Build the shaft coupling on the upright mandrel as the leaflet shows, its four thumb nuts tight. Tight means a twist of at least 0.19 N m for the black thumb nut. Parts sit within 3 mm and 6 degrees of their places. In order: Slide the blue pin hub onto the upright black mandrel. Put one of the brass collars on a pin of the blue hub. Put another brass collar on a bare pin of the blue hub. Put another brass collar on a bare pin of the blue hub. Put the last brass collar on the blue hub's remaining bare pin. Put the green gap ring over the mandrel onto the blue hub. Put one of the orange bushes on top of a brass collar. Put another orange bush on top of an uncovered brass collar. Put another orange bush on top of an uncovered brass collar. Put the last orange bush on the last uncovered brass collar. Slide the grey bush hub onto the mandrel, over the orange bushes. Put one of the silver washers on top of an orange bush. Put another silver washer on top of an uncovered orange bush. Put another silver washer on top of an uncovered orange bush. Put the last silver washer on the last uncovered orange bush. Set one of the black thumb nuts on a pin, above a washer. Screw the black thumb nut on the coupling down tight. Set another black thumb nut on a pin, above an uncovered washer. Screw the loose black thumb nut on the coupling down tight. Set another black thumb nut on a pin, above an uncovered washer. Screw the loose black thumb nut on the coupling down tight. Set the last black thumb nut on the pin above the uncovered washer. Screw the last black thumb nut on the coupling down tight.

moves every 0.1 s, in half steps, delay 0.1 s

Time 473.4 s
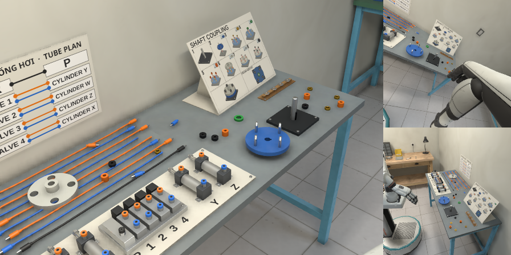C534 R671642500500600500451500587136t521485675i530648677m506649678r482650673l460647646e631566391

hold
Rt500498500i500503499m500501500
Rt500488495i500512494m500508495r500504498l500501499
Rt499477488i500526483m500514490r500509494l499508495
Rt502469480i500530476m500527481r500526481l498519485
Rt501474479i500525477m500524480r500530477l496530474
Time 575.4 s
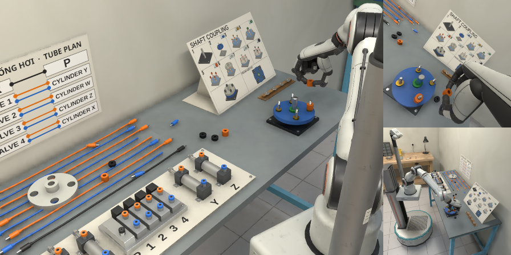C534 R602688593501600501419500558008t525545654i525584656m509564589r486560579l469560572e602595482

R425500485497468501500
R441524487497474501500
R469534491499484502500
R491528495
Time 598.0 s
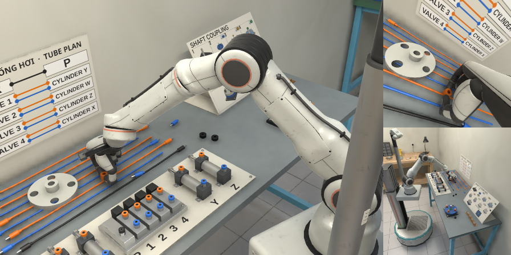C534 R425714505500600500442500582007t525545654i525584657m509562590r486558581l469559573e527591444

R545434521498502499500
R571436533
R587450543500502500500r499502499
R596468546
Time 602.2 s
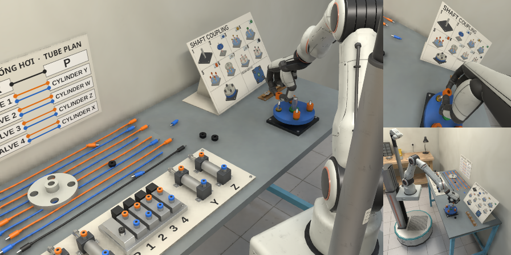C534 R575693579501600500457501590008t525545654i525584657m509564589r485561579l469560572e586577462

R501500496
R503502493
R502504490
R500506494
R501508496
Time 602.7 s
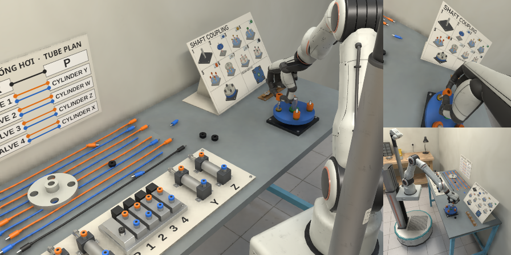C534 R575694578500600500457501590008t525545654i525584657m509564589r485561579l469560572e586577461

R501510498
R501510498
R499510497
R499508497
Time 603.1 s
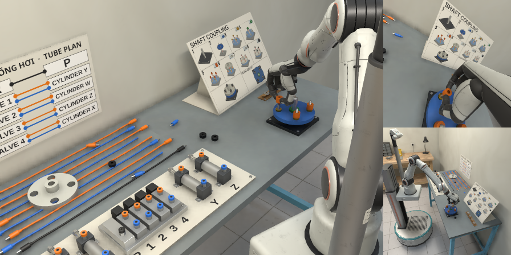C534 R575697578500600499457501590008t525545654i525584657m509564589r485561579l469560572e586578463

R501508498
R501510498
R501510498
R499510497
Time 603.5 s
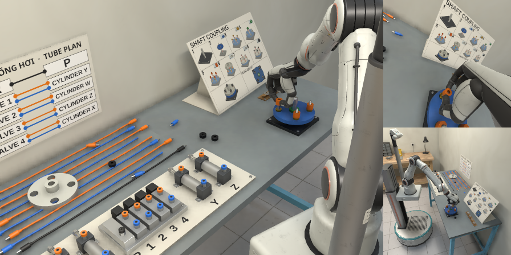C534 R575699578500600499457501590008t525545654i525584657m509564589r485561579l469560572e587578464

R499510497
R501510498
R501508498
R499508497
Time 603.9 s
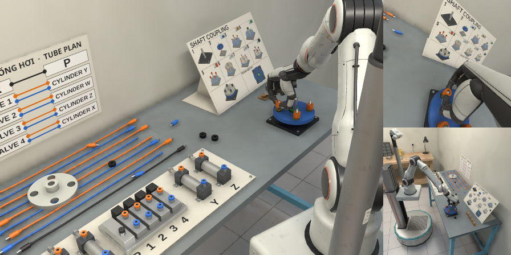C534 R576702578500600499457501590008t525545654i525584657m509564589r485561579l469560572e587579465

R499508497
R499508497
R499506497i501492496
hold
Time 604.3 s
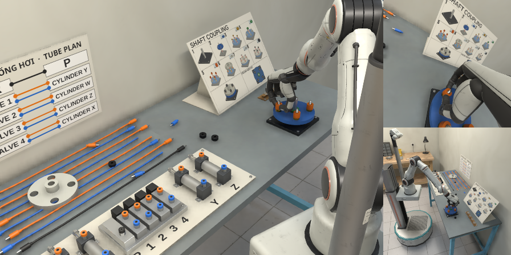C534 R575704578500600499457501590008t525545654i525584656m509564589r485561579l469560572e587580466

hold
Rt500506499
Rt500503499i500496498
Rt501500500i500500501
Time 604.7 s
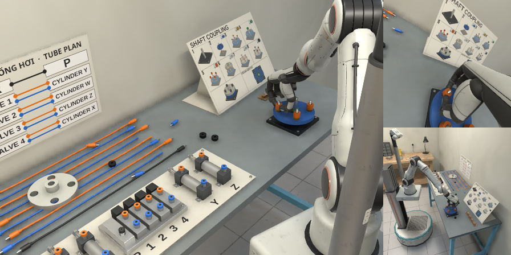C534 R575704578500600499457501590008t524545654i525584656m509564589r485561579l469560572e587580466

R501496498t501499499i500501500
Rt501499500i500502500
R501496498t500498499i500502499
R499492497t500497500i500503500
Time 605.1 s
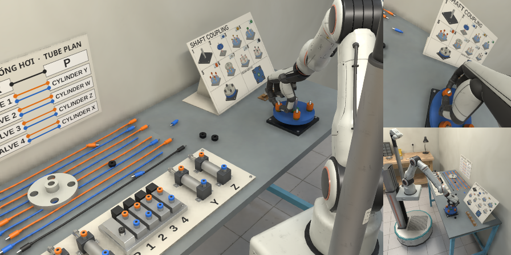C534 R575704578500600499457501590011t525543654i525586657m509564589r485561579l469560572e587580466

R499476497t499491501i499510500m500498507r500499502l500499502
R498460495t498489503i498514500m500499508r500497509l501497507
R481442489t499492500m500499508r501498506l500498505
R457434478500496500500m500500509r501496506l501498507
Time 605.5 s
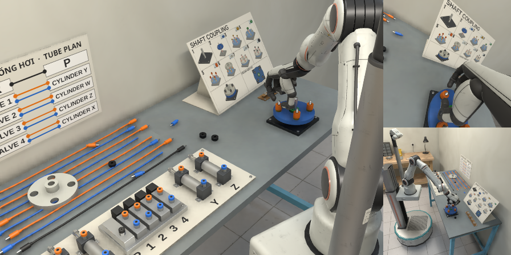C534 R575698577500600500457500590026t523533656i524598657m509563596r486559585l469558576e586578463

R430450465500494500500t500500499m500499508r500497505l500500504
R410478456500494500500l500500504
R400494454500494500500m500500503r500500503l500500502
R400500454499494502500r500501502l501500502
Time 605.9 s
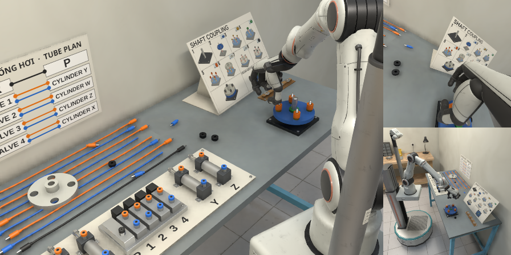C534 R558689570501600500453500588028t523532655i523601657m509562604r486555591l469557582e582573454

R402504453499494502500r500501502
R401506450499494502500r500501502l501499501
R400506452499492502500r500501502l500499501
R400504452499492502500l500499501
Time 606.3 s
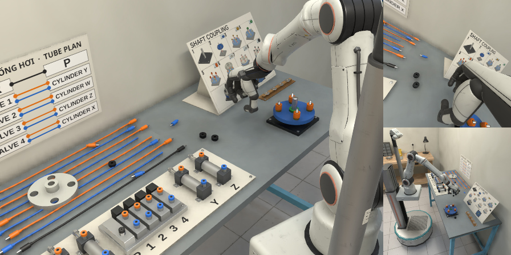C534 R536690560500600500450500586028t523532655i523601657m509562605r486557593l470557583e577571449

R402506453499492502500
R400504452499492502500
R402504453500492500500
R402504453499492502500
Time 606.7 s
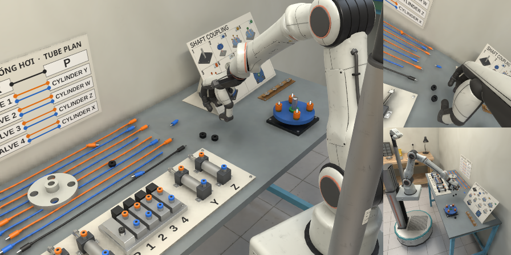C534 R514692550501600500444500583028t523532655i523601657m509562605r486557594l469556584e571571446

R402506453499492502500
R402506453499492502500
R400504454499492502500
R400504454499492502500
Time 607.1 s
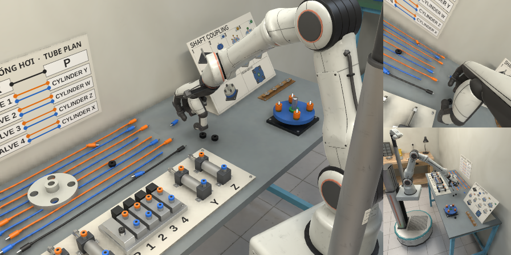C534 R492694540501600500439501580028t523532655i523601657m509562605r486557594l469556584e565572445

R402504453499494502500
R403504451500494504500
R403504451500492504500
R404504454499492502500
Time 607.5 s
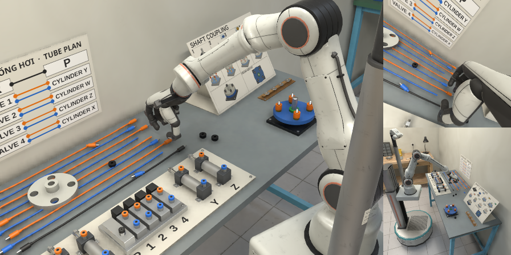C534 R466695529501600500435500576028t523532655i523601657m509562605r486557594l469556584e554575446

R404504454499492502500
R402506453499492502500
R402506453499492502500
R402504453501492503500
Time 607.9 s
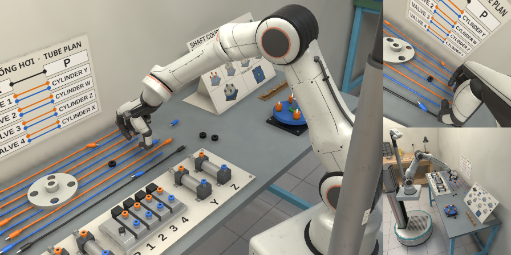C534 R444697519501600500430501572028t523532655i523601657m509562605r486557594l469556584e543580447

R406504454501494503500
R404504454501494503500
R404504454499492504500
R402504453499492504500
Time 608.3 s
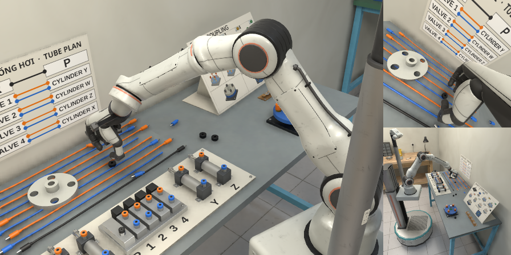C534 R422698509501600500427501568028t523532655i523601657m509562605r486557594l469556584e531588446

R403504456501494503500
R403504456501494503500
R407504457
R413502459501496503500
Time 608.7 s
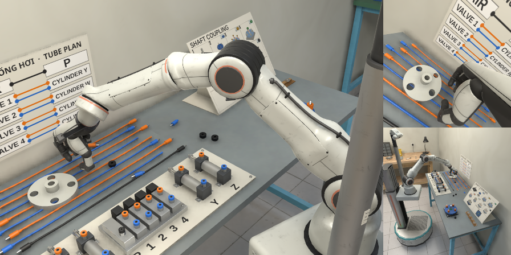C534 R401700499501600500424501565028t523532655i523601657m509562605r486557594l469556584e519599444

R433502467
R457500478
R479498492
hold
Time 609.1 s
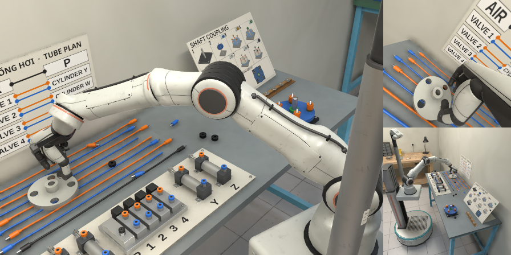C534 R389701494501600501423500564028t523532655i523601657m509562605r486557594l469556584e512607443

hold
R504496500499500502500
hold
hold
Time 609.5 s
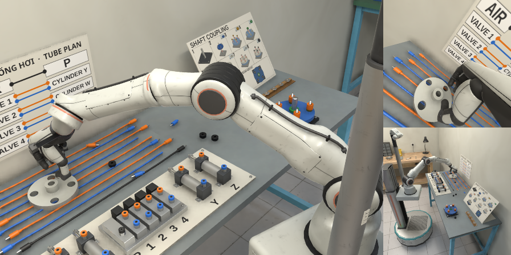C534 R389700494500600500423500564028t523532655i523601657m509562605r486557594l469556584e512607443

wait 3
R506498502
hold
hold
R503496499
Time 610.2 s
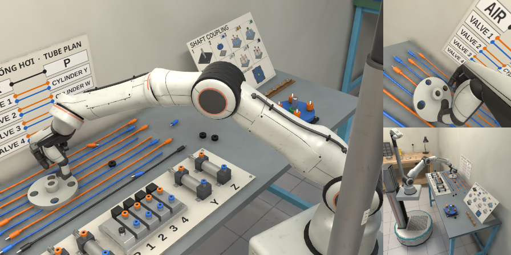C534 R390701495500600500423500564028t523532655i523601657m509562605r486557594l469556584e512607443

hold
R501498498
R495512492
R490528486
R490542486
R493546491
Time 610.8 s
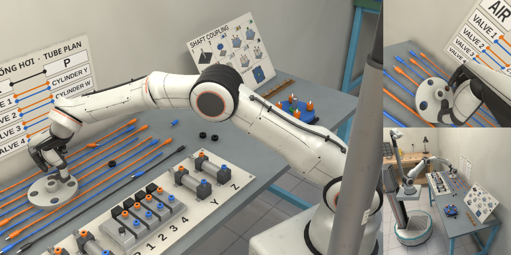C534 R388705493500600500423500564028t523532655i523601657m509562605r486557594l469556584e510610443

R500540496
R501524498499500502500
R503508499
hold
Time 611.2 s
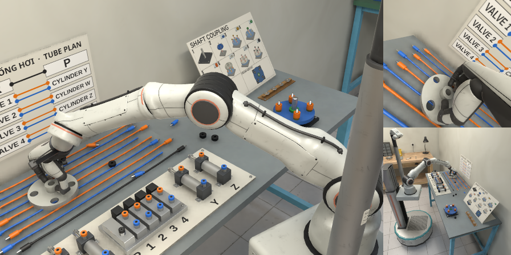C534 R387713492500600500423500564028t523532655i523601657m509562605r486557594l469556584e508613443

hold
Rt501505500i500497500
R503498499t501507500i501495500
Ri501495500
